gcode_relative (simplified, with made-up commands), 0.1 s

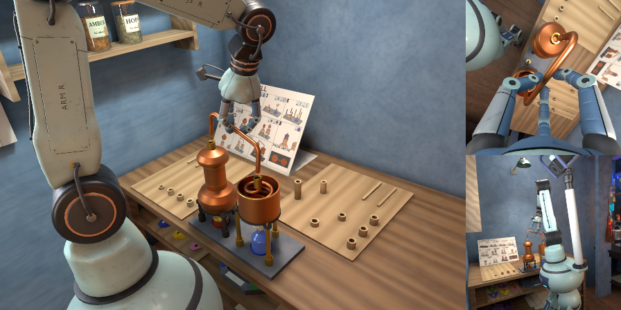R -43 -356 1134, 29 2 -96, 1 -100 -2, 22, tips 0 -8 147, 20 14 147, -20 14 147. Base. Camera -579 149 1472, 64 -59 -49, -71 -70 -8

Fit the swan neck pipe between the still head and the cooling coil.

G91 G1 X0.7 Y1.0 Z-0.1 A0.0 B0.0 C0.0 S7.4
